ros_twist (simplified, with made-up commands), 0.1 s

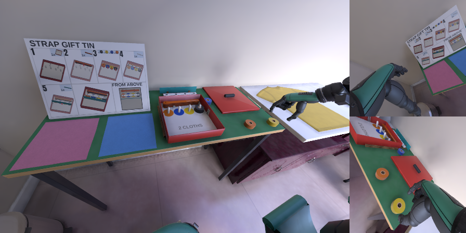R 377 -695 67, 0 0 -100, 94 35 0, 41, tips 15 8 124, 15 85 125, 6 43 74, -10 40 66, -22 39 59. L 461 330 349, 0 0 -100, -100 0 0, 96, tips 15 12 123, 21 -106 124, 4 -106 125, -13 -107 122, -28 -104 102. Base. Head -22 30. Camera 190 -34 398, 65 -33 -68, -37 -93 9

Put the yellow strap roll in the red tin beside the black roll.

right_twist: {linear: {x: -0.012, y: -0.005, z: -0.080}, angular: {x: 0.00, y: 0.00, z: 0.00}}
right_gripper: {position: 0.040}
right_thumb: {thumb_x: 0.000, thumb_y: 0.000, thumb_z: 0.000}
right_index: {index_x: 0.000, index_y: 0.000, index_z: 0.000}
right_middle: {middle_x: 0.000, middle_y: 0.000, middle_z: 0.000}
right_ring: {ring_x: 0.000, ring_y: 0.000, ring_z: 0.000}
right_little: {little_x: 0.000, little_y: 0.000, little_z: 0.000}
left_twist: {linear: {x: 0.000, y: 0.000, z: 0.000}, angular: {x: 0.00, y: 0.00, z: 0.00}}
left_gripper: {position: 0.096}
left_thumb: {thumb_x: 0.000, thumb_y: 0.000, thumb_z: 0.000}
left_index: {index_x: 0.000, index_y: 0.000, index_z: 0.000}
left_middle: {middle_x: 0.000, middle_y: 0.000, middle_z: 0.000}
left_ring: {ring_x: 0.000, ring_y: 0.000, ring_z: 0.000}
left_little: {little_x: 0.000, little_y: 0.000, little_z: 0.000}
cmd_vel: {linear: {x: 0.000, y: 0.000}, angular: {z: 0.00}}
head: {pan: 0.00, tilt: 0.00}
